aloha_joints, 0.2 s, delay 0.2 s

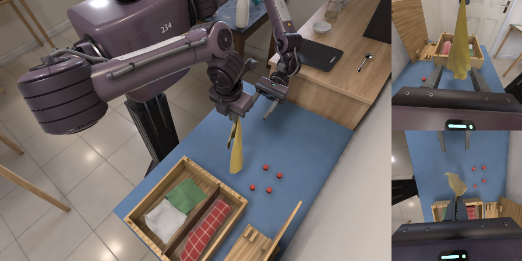R joints 119 15 -102 113 -64 22 98, 365 57 346, -1 18 -98, 100 9 0, 2. L joints 107 90 -144 116 -19 46 -142, 358 196 239, 9 -93 -35, -100 -10 0, 60. Torso joints 820. Base. Camera 651 -292 901, -48 34 -80, 69 72 -10
[1.872, 1.577, -2.506, 2.024, -0.337, 0.798, -2.476, 0.54, 2.070, 0.254, -1.773, 1.972, -1.115, 0.391, 1.706, 0.02, 0.820, 0.000, 0.000, 0.000]

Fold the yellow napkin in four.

[1.872, 1.577, -2.506, 2.024, -0.337, 0.798, -2.476, 0.54, 2.070, 0.254, -1.773, 1.972, -1.115, 0.391, 1.706, 0.00, 0.820, 0.000, 0.000, 0.000]
